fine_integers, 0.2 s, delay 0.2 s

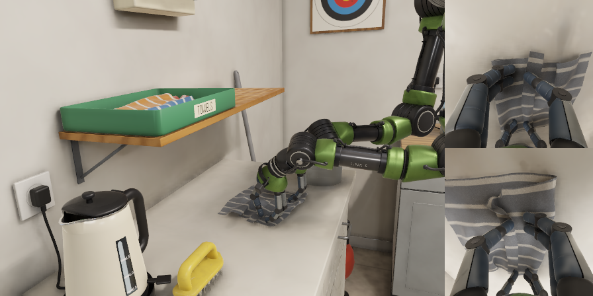R 480 85 20, 19 -2 -98, -98 5 -19, 15, tips 0 -17 145, 12 15 146, -12 15 146. L 496 243 21, 19 -4 -98, 96 -21 19, 14, tips 0 16 146, 12 -14 147, -12 -15 147. Base. Camera 162 1137 482, 44 -86 -26, -89 -45 -5
47977,8501,2012,-20685,21822,-2146,1463,0,-1678,14535,1151,1506,14650,-1152,1484,14638,49583,24284,2057,23289,18677,1855,1397,0,1647,14551,1152,-1401,14651,-1151,-1519,14662,0,0,0

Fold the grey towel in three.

44328,8418,1974,-21270,21207,-2091,1639,0,-1704,14569,1152,1660,14725,-1152,1683,14738,44789,24286,1880,22832,19287,1908,1709,0,1667,14534,1152,-1855,14746,-1151,-1616,14628,-2,-12,-4
